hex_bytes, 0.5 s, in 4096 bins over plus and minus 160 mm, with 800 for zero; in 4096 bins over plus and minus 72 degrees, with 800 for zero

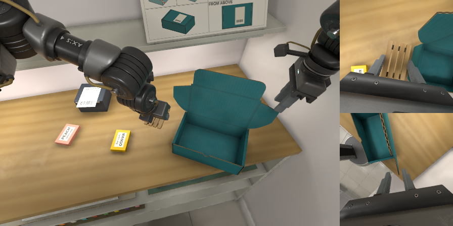R 305 382 332, -15 99 5, 35 0 94, 31. L -53 493 383, 16 90 41, 94 0 -35, 61. Base. Camera 1471, -1 79 62, 100 2 0

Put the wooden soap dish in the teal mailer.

800800800800800800B8E823A6F811803801805809800800800
